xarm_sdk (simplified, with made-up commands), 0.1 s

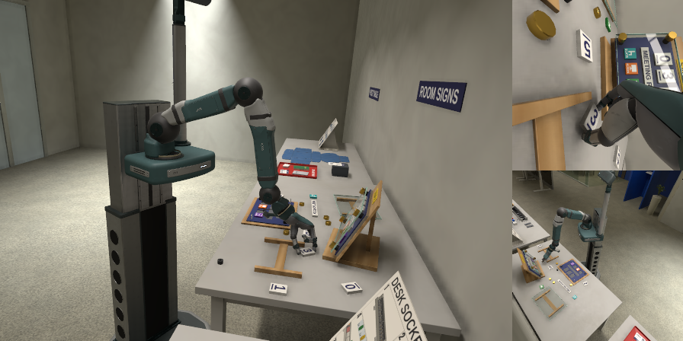R 571 211 14, 44 -27 -86, 53 85 0, 28, tips 14 17 124, 15 77 125, 6 43 72. Base. Camera 1064 -755 606, -58 76 -28, 79 62 5
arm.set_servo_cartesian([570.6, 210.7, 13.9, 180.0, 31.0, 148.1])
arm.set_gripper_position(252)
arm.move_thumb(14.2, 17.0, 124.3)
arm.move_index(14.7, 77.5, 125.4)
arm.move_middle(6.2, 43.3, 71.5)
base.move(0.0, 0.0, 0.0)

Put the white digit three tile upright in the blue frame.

arm.set_servo_cartesian([571.3, 210.0, 13.8, 179.7, 23.0, 140.0])
arm.set_gripper_position(122)
arm.move_thumb(15.5, 27.7, 123.3)
arm.move_index(15.8, 66.7, 124.3)
arm.move_middle(6.3, 43.3, 68.5)
base.move(-0.2, 0.0, 0.0)
